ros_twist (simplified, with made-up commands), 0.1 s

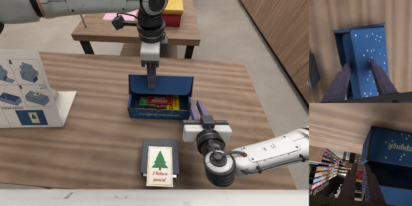R 450 -151 105, 93 -2 -37, 2 100 -2, 16. L 510 9 175, 5 0 -100, 100 -5 5, 47. Base. Head 0 55. Camera 142 0 550, 57 0 -82, 0 -100 0

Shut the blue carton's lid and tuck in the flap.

right_twist: {linear: {x: 0.149, y: -0.178, z: 0.066}, angular: {x: -0.01, y: 0.61, z: -0.02}}
right_gripper: {position: 0.016}
left_twist: {linear: {x: -0.054, y: 0.001, z: -0.064}, angular: {x: -0.02, y: -0.65, z: 0.00}}
left_gripper: {position: 0.046}
cmd_vel: {linear: {x: 0.000, y: 0.000}, angular: {z: 0.00}}
head: {pan: 0.00, tilt: 0.00}
